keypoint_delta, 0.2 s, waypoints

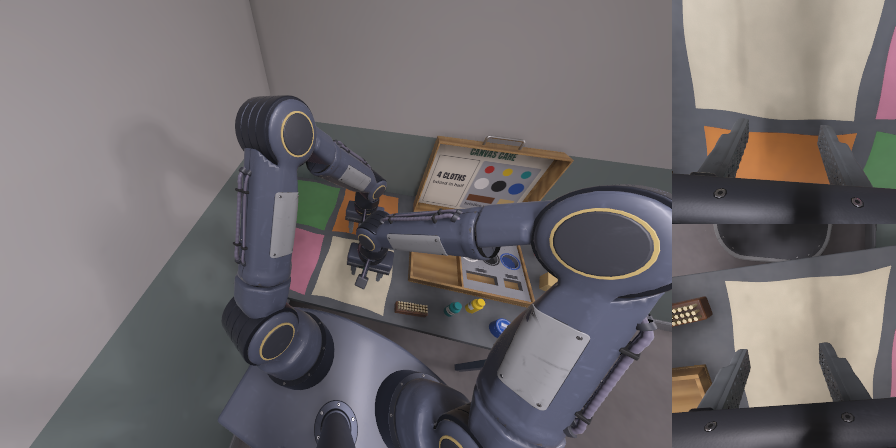R 88 616 261, 1 100 0, -96 1 28, 61. L 88 641 426, 0 100 0, -96 0 28, 61. Base. Head 26 54. Camera 775, 0 81 58, 100 0 0

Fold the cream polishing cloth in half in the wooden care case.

R476537501496500503504500499 L508526498504500497495500501 B500500500
